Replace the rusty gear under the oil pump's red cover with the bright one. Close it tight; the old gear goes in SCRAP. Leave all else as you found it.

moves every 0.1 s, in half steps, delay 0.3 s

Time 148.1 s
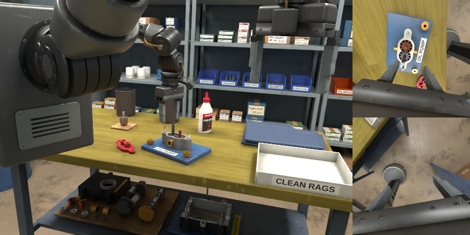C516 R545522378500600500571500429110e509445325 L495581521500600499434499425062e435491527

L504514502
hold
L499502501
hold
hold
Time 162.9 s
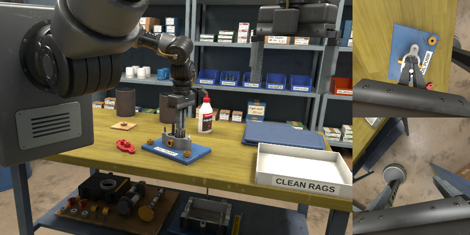C516 R545522378500600500571500429110e509445325 L504588520500600500438500421010e445500518

hold
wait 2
L497500500500502500500
L499502499
L499508499
L500514500
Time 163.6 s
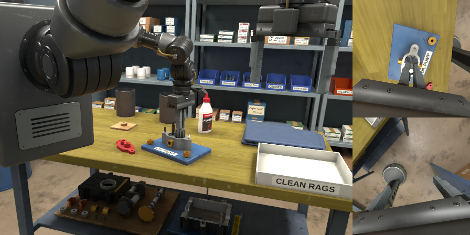C516 R545522378500600500571500429110e509445325 L504588520500600500438500421010e445500518

L500520500
L500524500
L499524499
L500522500
L500516500
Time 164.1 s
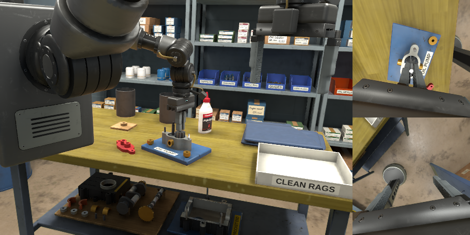C516 R545522378500600500571500429110e509445325 L504591520500600500438500422010e445502518

L500512500
L500506500
hold
hold
hold
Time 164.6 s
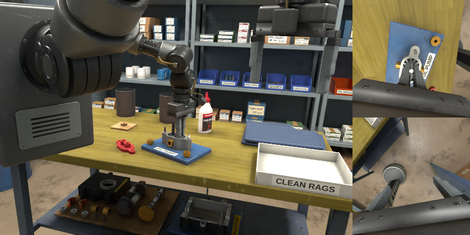C516 R545522378500600500571500429110e509445325 L504595520500600500438500422010e446505517

L500506500500500500540
L500506500500500500540
L500506500500500500540
L500504500500500500540
L500500500500500500540
hold
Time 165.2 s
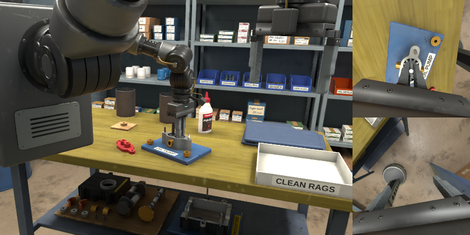C516 R545522377500600500571500429110e509445325 L504596520500600500438500422020e446505518

hold
hold
L499492501
L499478501e499480499
L500456500e496460498
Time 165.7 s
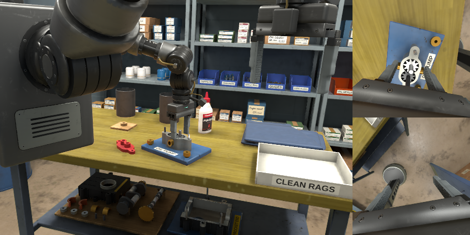C516 R545522378500600500571500429110e509445325 L504596520500600500438500422067e446506518

L500434500e494450497
L493428501500502500500
L480438502
L457466504500506500500
L430492509500510500500
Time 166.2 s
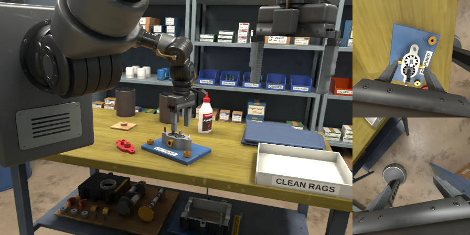C516 R545522378500600500571500429110e509445325 L504586520500600500438500422067e445499518

L409516513499514501500
L399530514499514501500
L395542512499514501500
L396546511500516500500e422514563
L398548509500516500500e427516553
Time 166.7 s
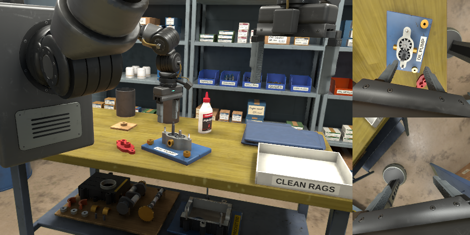C516 R545522378500600500571500429110e509445325 L489582522500600500432500427067e433492529

L398550509499514501500e424518550
L406548510499514501500
L413546512500514500500
L432536508500514500500
L452526506500510500500
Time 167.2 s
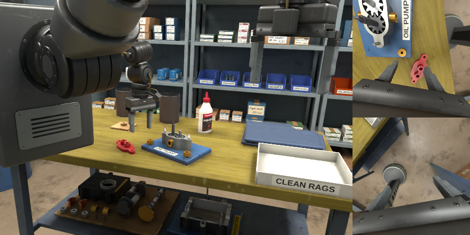C516 R545522378500600500571500429110e509445325 L461595525500600500422500437067e411497546

L473516503
hold
hold
hold
hold
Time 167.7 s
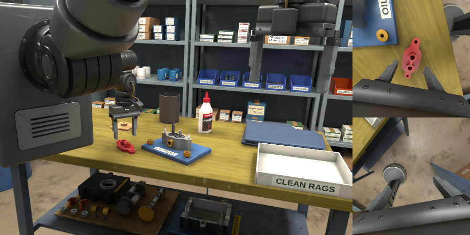C516 R545522378500600500571500429110e509445325 L450601527500600500418500443067e403501551

hold
hold
hold
hold
L500512500
L500528500
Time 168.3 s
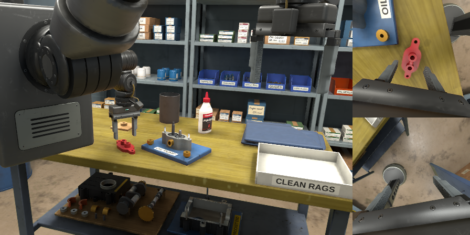C516 R545522378500600500571500429110e509445325 L450601527500600500418500443067e403501550

L499544501
L499552501
L500542500
L500528500
L500512500500500500500
hold
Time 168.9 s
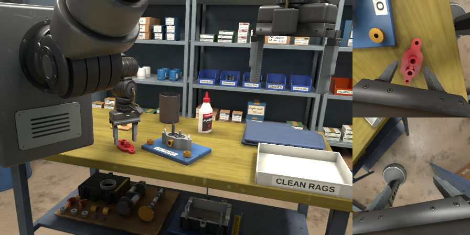C516 R545522378500600500571500429110e509445325 L450609527500600500418500443067e404507551

hold
hold
hold
L500500500500500500460
L500500500500500500460
L500500500500500500460
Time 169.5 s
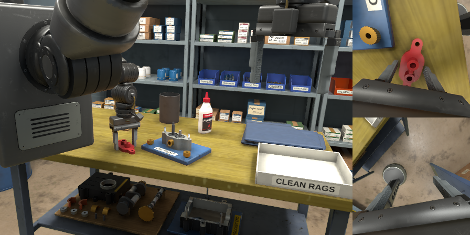C516 R545522378500600500571500429110e509445325 L450613527500600500418500443067e405510550

L500500500500500500490
L500492500500500500490
L500476500500500500490
L507452499e500460497
L521428497500496500500e510446491
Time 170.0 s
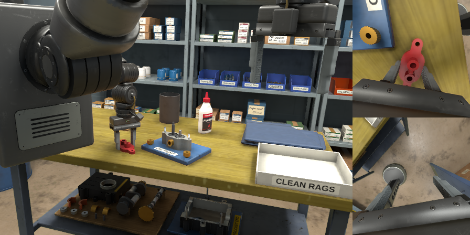C516 R545522378500600500571500429110e509445325 L450612527500600500418500443054e405509550

L543414496500490500500e521438484
L565412495500486500500
L584420494500486500500
L597430493500484500500
L601440492500484500500
